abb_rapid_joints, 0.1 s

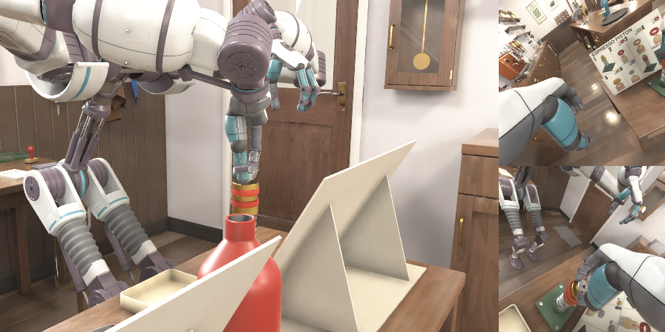R joints 144 53 -122 95 -39 72 93, 677 -252 209, -2 -1 -100, -38 92 0, 21, tips 16 38 152, 36 78 155, 9 81 153. L joints 112 51 -63 139 64 -103 79, 566 127 308, 0 0 -100, -100 -1 0, 57, tips 21 -20 153, 30 -96 155, 6 -97 155. Torso joints 384. Base. Camera 1177 -997 408, -53 82 -20, 84 55 1
T_ROB_R: MoveAbsJ [143.7,52.9,-121.7,94.6,-39.1,71.5,93.0], vmax, fine, tool0;
T_ROB_R: g_MoveTo 21.5;
T_ROB_R: Set_thumb [15.9,37.9,152.4];
T_ROB_R: Set_index [35.5,78.2,155.1];
T_ROB_R: Set_middle [8.6,81.3,153.1];
T_ROB_L: MoveAbsJ [111.9,51.5,-62.7,139.4,63.7,-103.2,78.7], vmax, fine, tool0;
T_ROB_L: g_MoveTo 56.6;
T_ROB_L: Set_thumb [21.3,-19.5,153.4];
T_ROB_L: Set_index [30.1,-96.3,154.7];
T_ROB_L: Set_middle [6.2,-96.8,154.6];
Set_torso [384.4];
Set_base [0.0,0.0,0.0];

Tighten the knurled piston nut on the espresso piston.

T_ROB_R: MoveAbsJ [145.8,57.3,-122.9,100.0,-42.3,60.0,108.2], vmax, fine, tool0;
T_ROB_R: g_MoveTo 6.2;
T_ROB_R: Set_thumb [28.8,72.9,138.9];
T_ROB_R: Set_index [31.3,60.2,148.3];
T_ROB_R: Set_middle [8.4,70.6,149.2];
T_ROB_L: MoveAbsJ [111.9,51.6,-62.7,139.5,63.7,-103.1,78.6], vmax, fine, tool0;
T_ROB_L: g_MoveTo 57.0;
T_ROB_L: Set_thumb [21.3,-19.0,153.4];
T_ROB_L: Set_index [30.1,-96.7,154.9];
T_ROB_L: Set_middle [6.3,-97.2,154.5];
Set_base [0.1,0.0,0.0];
